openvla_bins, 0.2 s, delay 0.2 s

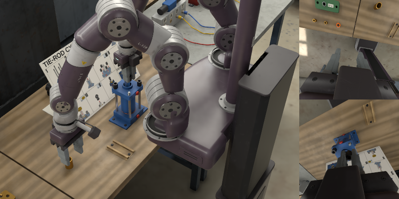R -76 -84 1690, 1 74 67, -74 46 -49, 16. L -226 161 1334, -1 74 67, 58 -55 61, 46. Base. Camera 1321, 0 -74 -67

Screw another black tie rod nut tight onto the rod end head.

128 135 135 128 128 128 0 128 128 128 128 128 128 125 128 128 128
